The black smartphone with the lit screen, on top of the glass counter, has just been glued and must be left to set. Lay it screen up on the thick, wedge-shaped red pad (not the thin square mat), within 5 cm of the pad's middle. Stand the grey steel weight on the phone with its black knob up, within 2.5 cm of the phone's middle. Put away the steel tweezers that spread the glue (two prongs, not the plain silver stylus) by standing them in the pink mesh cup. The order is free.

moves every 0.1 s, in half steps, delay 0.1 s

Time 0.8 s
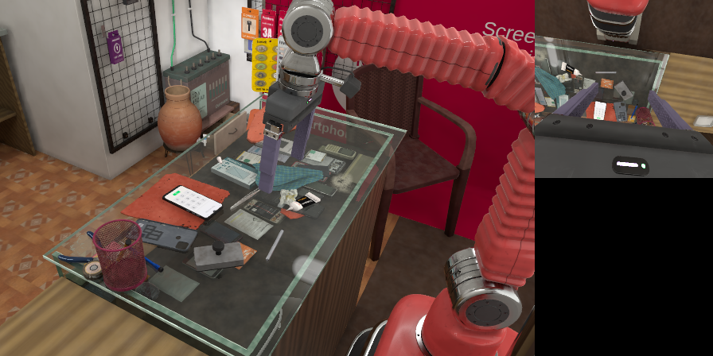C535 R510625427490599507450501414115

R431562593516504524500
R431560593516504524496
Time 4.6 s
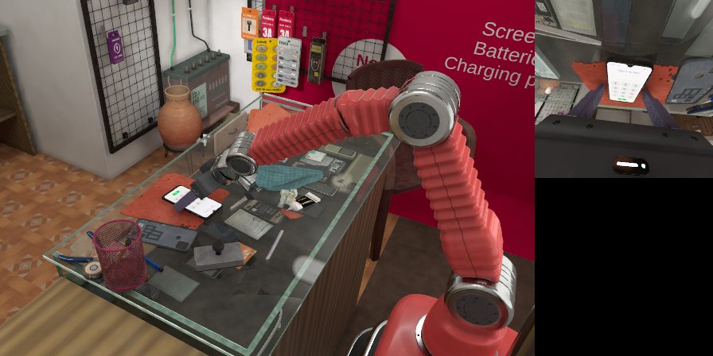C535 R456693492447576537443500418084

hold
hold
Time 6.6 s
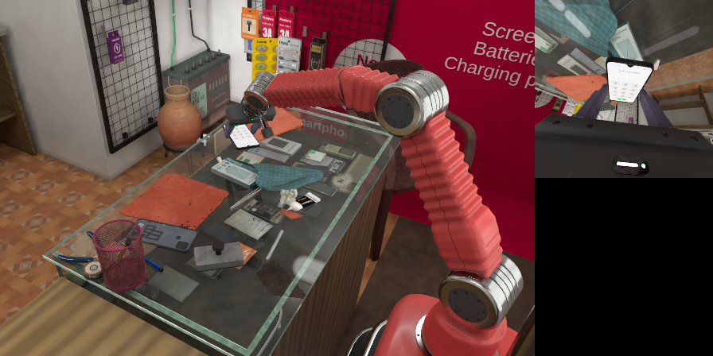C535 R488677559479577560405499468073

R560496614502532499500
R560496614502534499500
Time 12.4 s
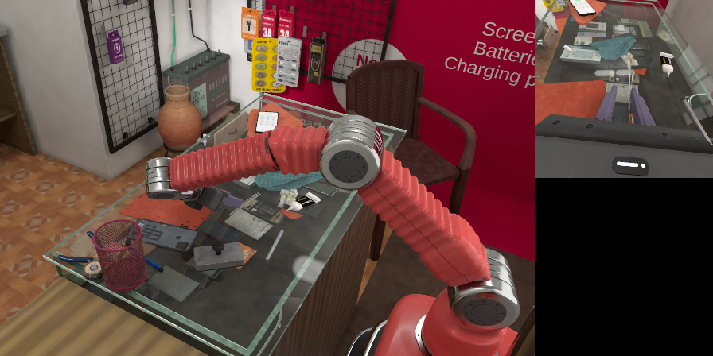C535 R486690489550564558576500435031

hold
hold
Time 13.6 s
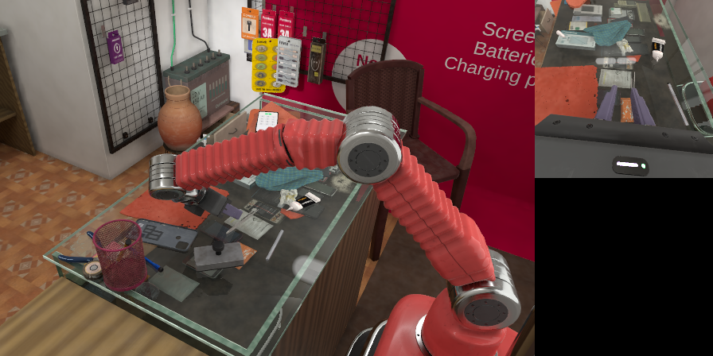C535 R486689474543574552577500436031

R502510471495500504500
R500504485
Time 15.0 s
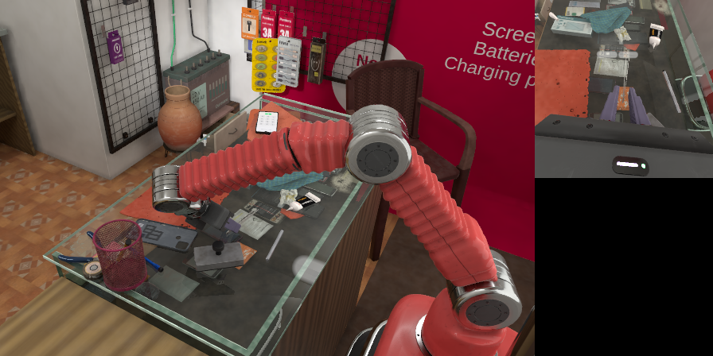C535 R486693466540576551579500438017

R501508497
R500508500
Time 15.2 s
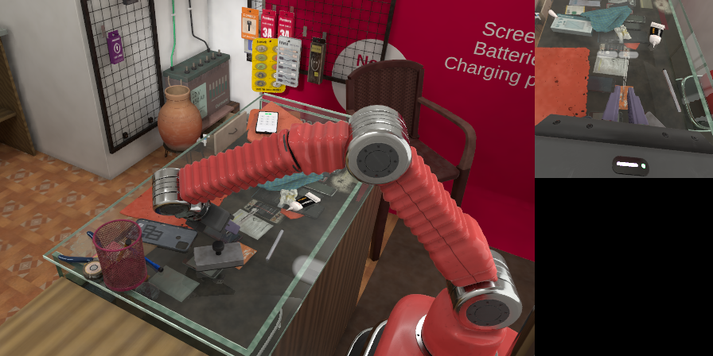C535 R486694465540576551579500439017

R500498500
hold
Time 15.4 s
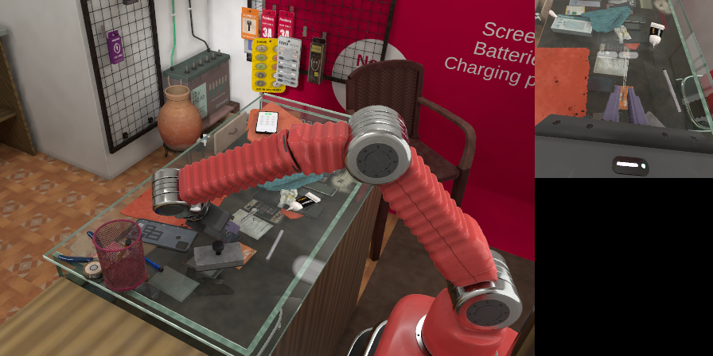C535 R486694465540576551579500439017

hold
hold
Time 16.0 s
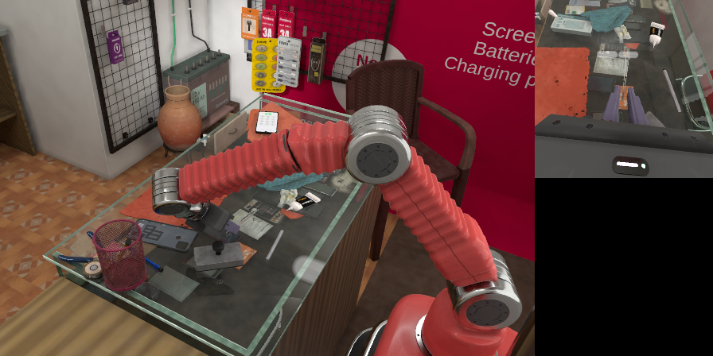C535 R486694465540576551579500439016

hold
R500498500
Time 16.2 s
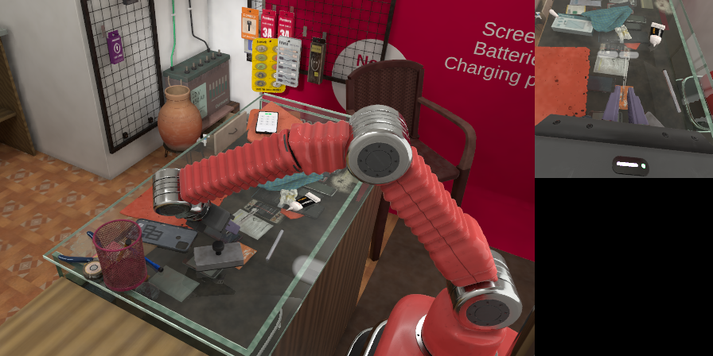C535 R486694465540576551579500439013

hold
hold
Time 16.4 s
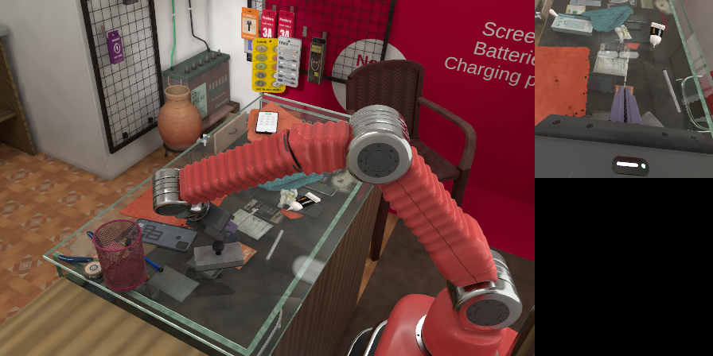C535 R486694465539576551579500439002

hold
hold
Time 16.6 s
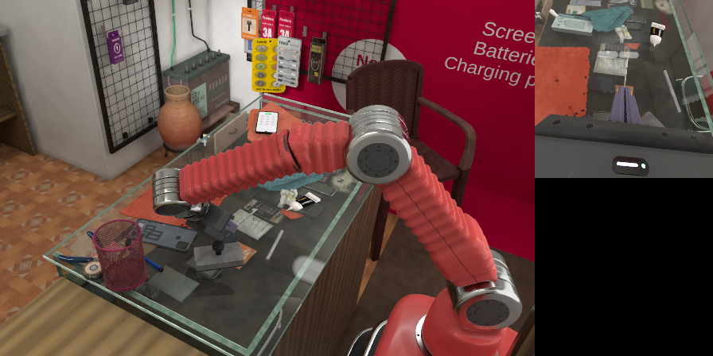C535 R486694465539576551579500439002

hold
hold
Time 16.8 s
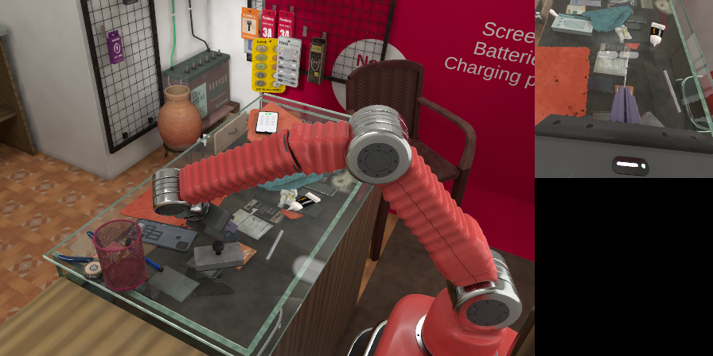C535 R486694465539576551579500439002

R494480496
R487458490499500503500
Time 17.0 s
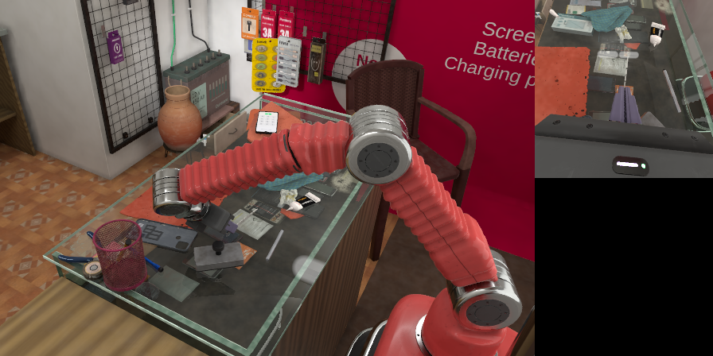C535 R486693465539576551579500439002

R479436485496502506500
R471422481491504514500
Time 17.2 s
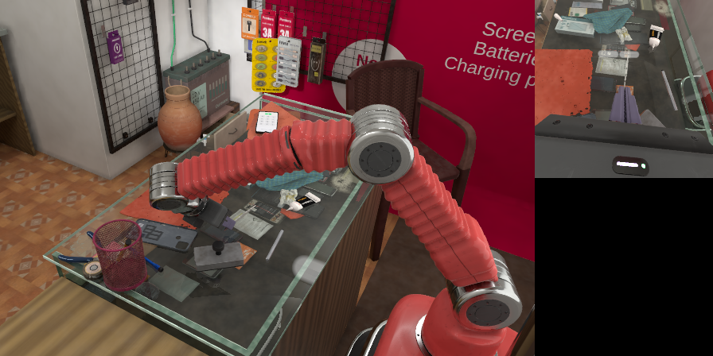C535 R484688464538577551579500439002

R462410474480506527500
R458404469473508541500
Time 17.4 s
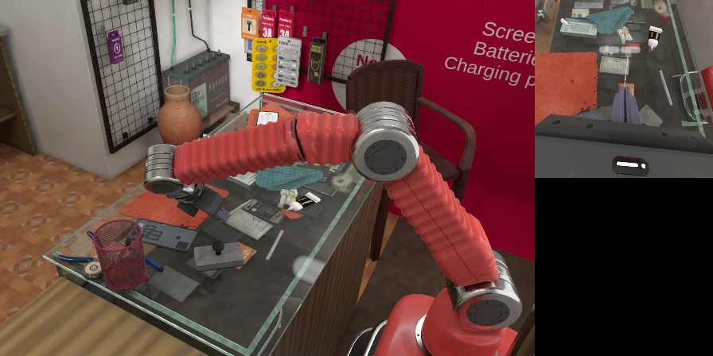C535 R481680462534582547578503438002

R453402467467508547500
R447402463465510548500
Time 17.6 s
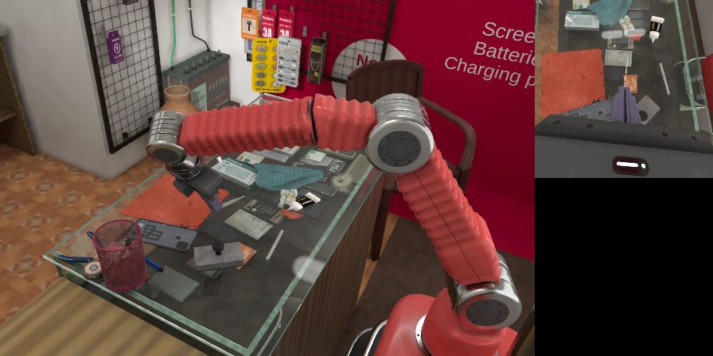C535 R476670458522590537575508435002

R442402461463510547500
R438404456462510545500
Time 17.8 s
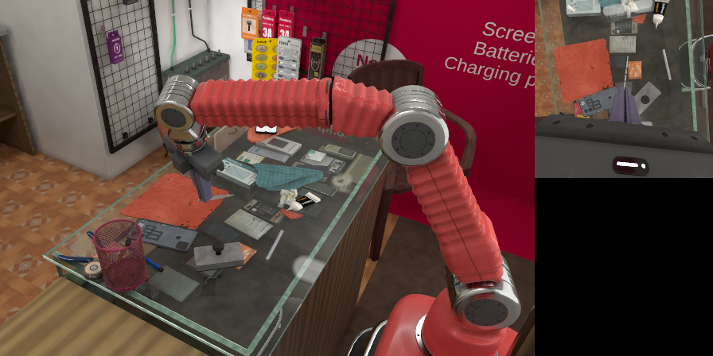C535 R470660454507597524571512431002

R432410453460510546500
R425416450459512544500
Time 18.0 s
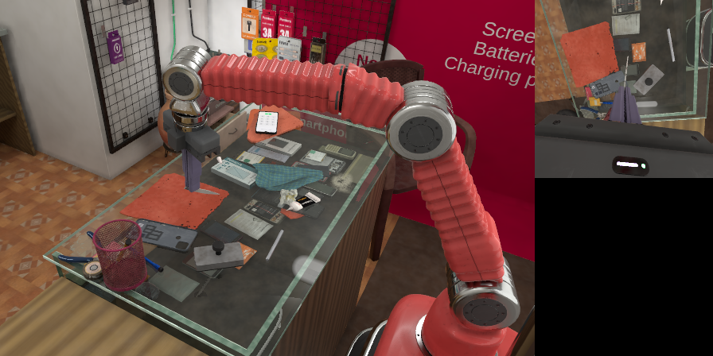C535 R463650450492599511566513426002

R418422444458512542500
R409432439458510542500
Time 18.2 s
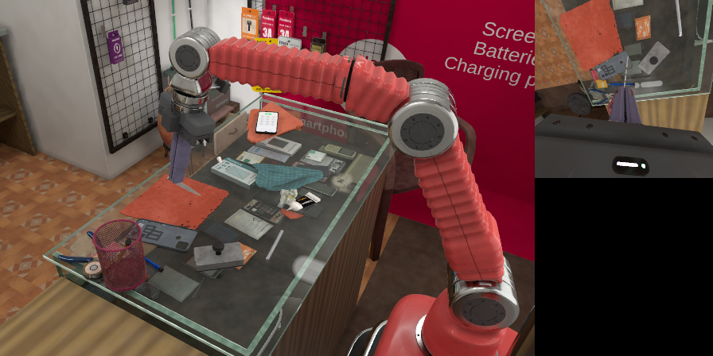C535 R455642445477597497561512422002

R404446437457510543500
R402456435456510541500
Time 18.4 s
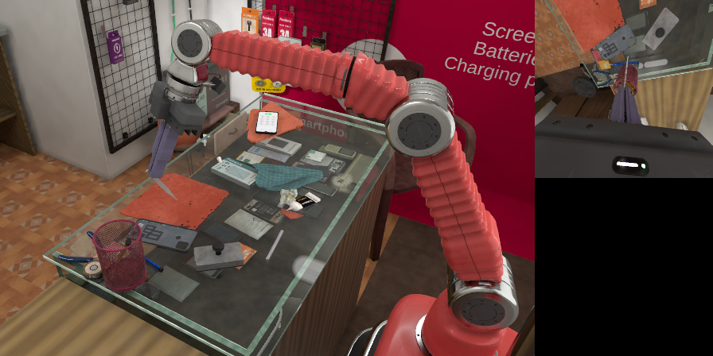C535 R446635438463591484557509418002

R408468440464508534500
R416478445473504525500
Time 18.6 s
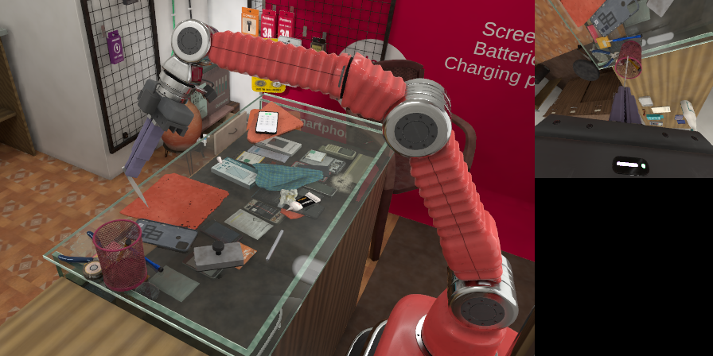C535 R436631431450582473553504415002

R433498455484502515500
R448516467
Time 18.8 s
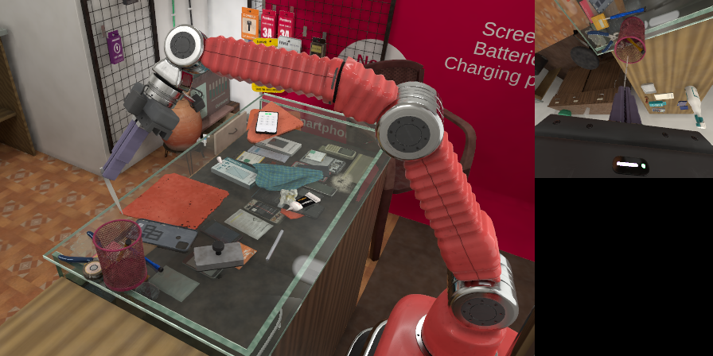C535 R427629426444576467552501414002

R468526478496500501500
R486526491
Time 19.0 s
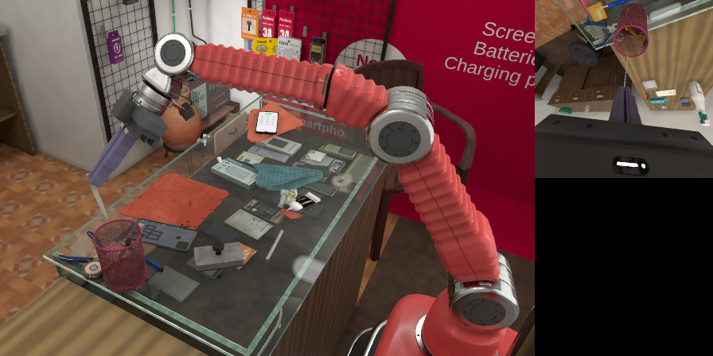C535 R422632423443575466551500414002

R497516499
hold
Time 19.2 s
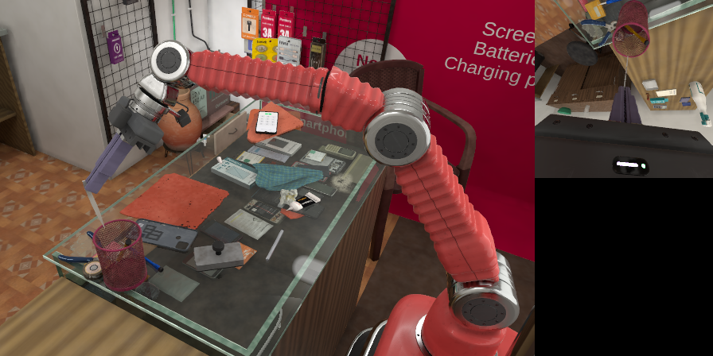C535 R421634422443574465551500414002

hold
R503516501
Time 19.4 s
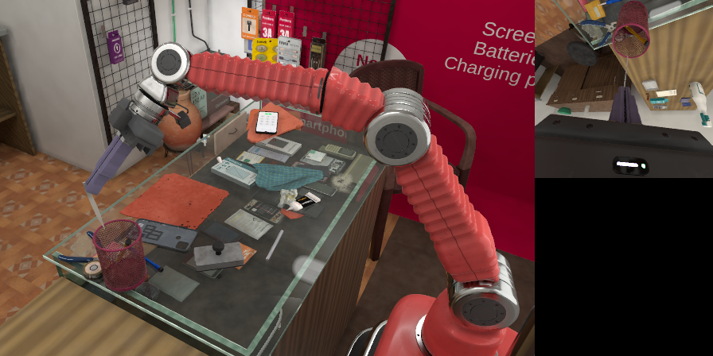C535 R421635422443574465551500414002

R504538500
R505558502
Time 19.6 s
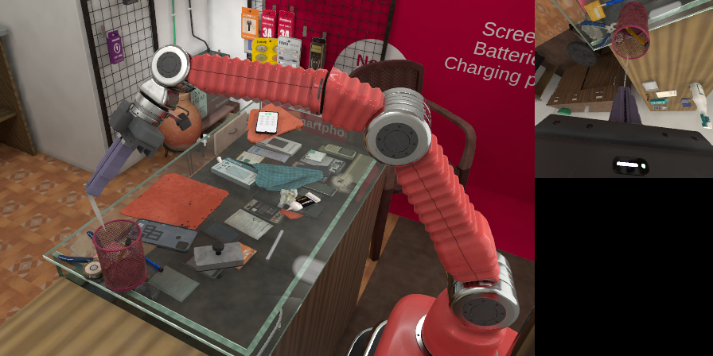C535 R422637422443574465551500414002

R507570502
R508578503
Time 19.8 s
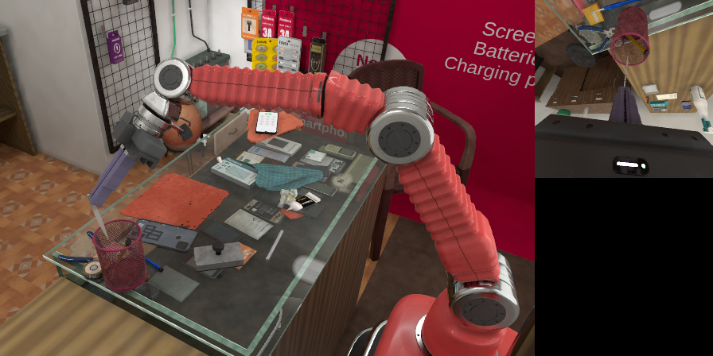C535 R422644423443574465551500414002

R508576503
R506570504
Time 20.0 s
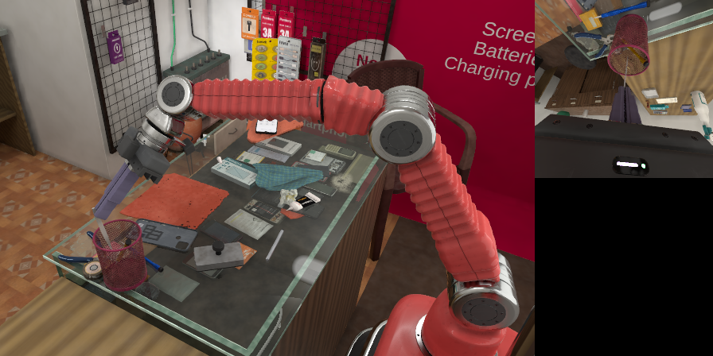C535 R423652423443574465551500414002

R505562502
R505552502
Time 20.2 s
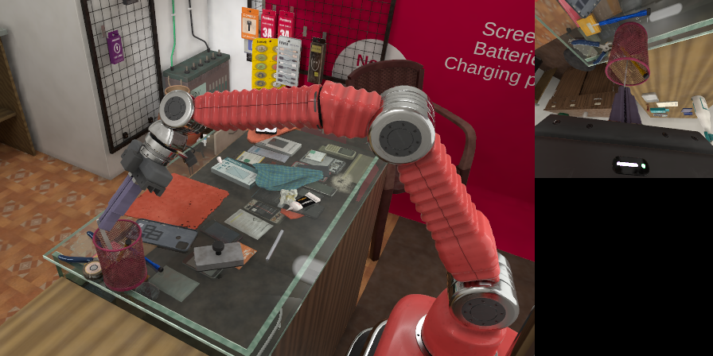C535 R423660423443574465551500414002

R504540500
R504528500
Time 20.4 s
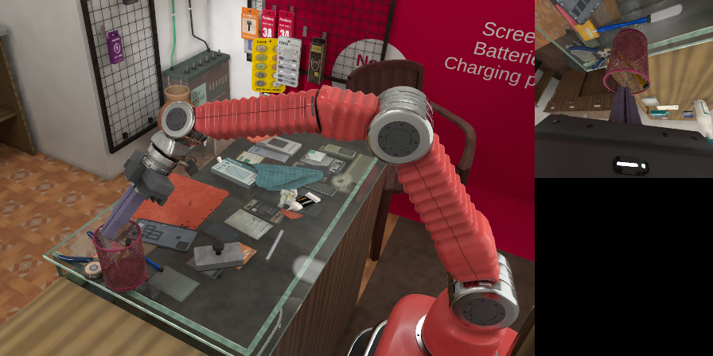C535 R424665424443574465551500414002

R502518499500500500512
R502508499
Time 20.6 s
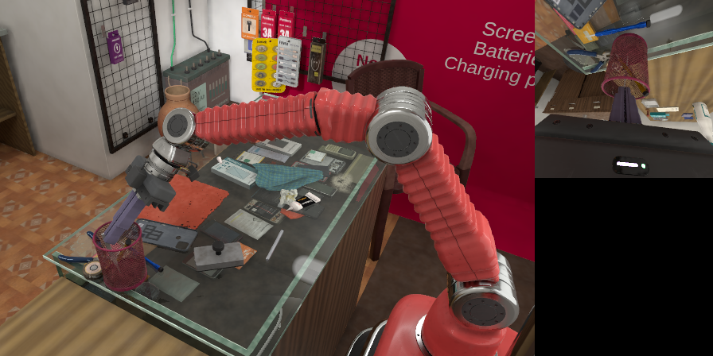C535 R424668424443574465551500414002

R502502499
hold
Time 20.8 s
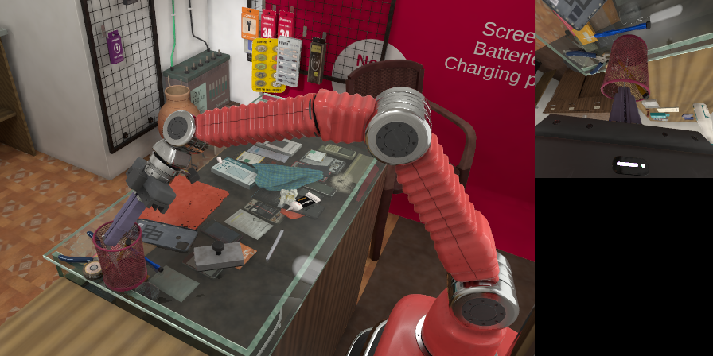C535 R424669423443574465551499414002

hold
hold
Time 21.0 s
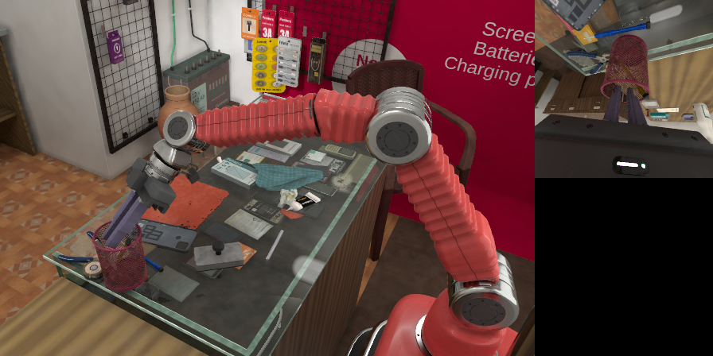C535 R424669424443574465551500414014

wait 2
R505478502
R510456505
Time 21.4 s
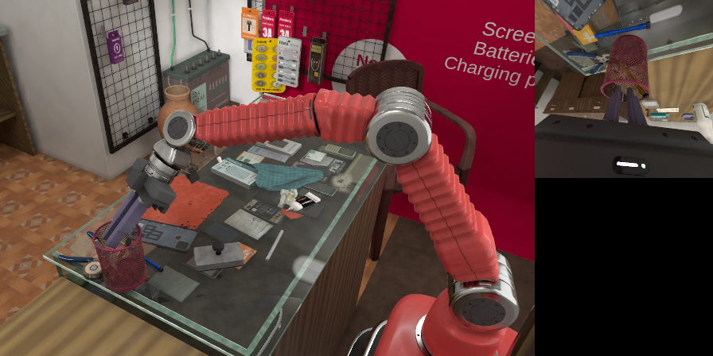C535 R424669424443574465551500414014

R526436511
R545434517500500500512
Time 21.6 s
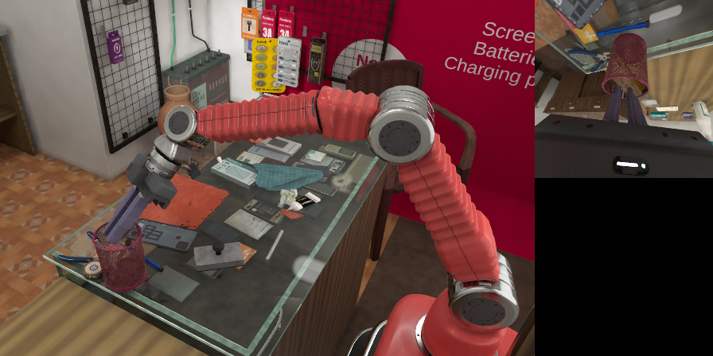C535 R425665424443574465551500414014

R576454524
R602488531502500499524
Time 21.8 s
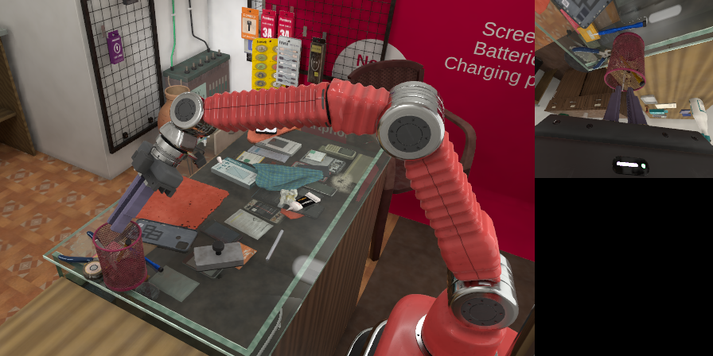C535 R429658426442574465551500414014

R614516533
R616530532501500497529
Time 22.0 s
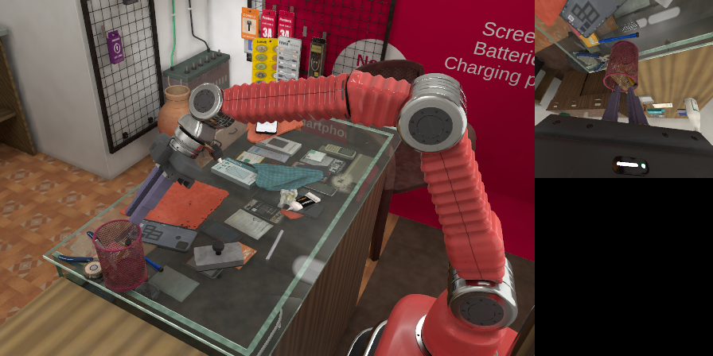C535 R440657429442574466551500414021

R613540531
R609542532501500497513
